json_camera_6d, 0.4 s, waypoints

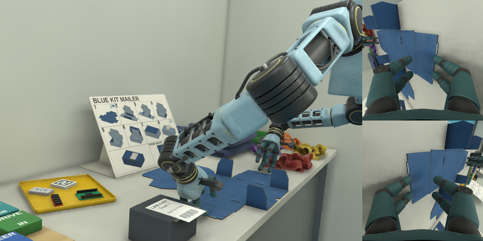R 319 171 1408, -42 76 -50, -32 -64 -70, 40, tips 19 -28 131, 19 28 131, -19 28 131, -19 -28 131. L 59 218 984, 33 63 70, -41 76 -50, 39, tips 19 28 131, 19 -28 131, -19 -28 131, -19 28 131. Base. Camera 392, 6 -99 -15
{"right": {"position": [0.319, 0.171, 1.408], "rotation": [0.849, 0.131, -0.512, -0.324, -0.638, -0.699], "gripper": 0.040, "thumb": [0.019, -0.028, 0.131], "index": [0.019, 0.028, 0.131], "middle": [-0.019, 0.028, 0.131], "ring": [-0.019, -0.028, 0.131]}, "left": {"position": [0.059, 0.218, 0.984], "rotation": [0.849, 0.124, -0.514, -0.413, 0.763, -0.497], "gripper": 0.039, "thumb": [0.019, 0.028, 0.131], "index": [0.019, -0.028, 0.131], "middle": [-0.019, -0.028, 0.131], "ring": [-0.019, 0.028, 0.131]}, "base": [0.000, 0.000, 0.000]}

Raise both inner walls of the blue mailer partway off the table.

{"right": {"position": [0.313, 0.176, 1.399], "rotation": [0.848, 0.132, -0.513, -0.325, -0.635, -0.701], "gripper": 0.040, "thumb": [0.019, -0.028, 0.131], "index": [0.019, 0.029, 0.131], "middle": [-0.019, 0.028, 0.131], "ring": [-0.019, -0.028, 0.131]}, "left": {"position": [0.064, 0.222, 0.994], "rotation": [0.849, 0.124, -0.514, -0.413, 0.763, -0.497], "gripper": 0.039, "thumb": [0.019, 0.028, 0.131], "index": [0.019, -0.028, 0.131], "middle": [-0.019, -0.028, 0.131], "ring": [-0.019, 0.028, 0.131]}, "base": [0.000, 0.000, 0.000]}
